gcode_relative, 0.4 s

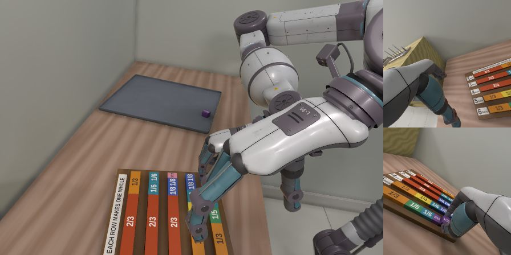R 602 -70 51, 23 -1 -97, 97 -9 22, 9, tips 22 37 153, 24 78 155, 9 55 85. L 650 233 262, 0 0 -100, -98 -18 0, 119, tips 22 14 152, 30 -130 154, 6 -130 154. Base. Camera 799 489 543, -19 -84 -51, -98 15 13

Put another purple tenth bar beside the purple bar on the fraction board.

T1 G91 G1 X-1.3 Y2.0 Z-5.4 A0.0 B0.0 C0.0 S0.0
T1 M100 (thumb) -1.0 -3.5 1.0
T1 M100 (index) -1.0 3.8 1.2
T1 M100 (middle) 0.0 0.1 1.6
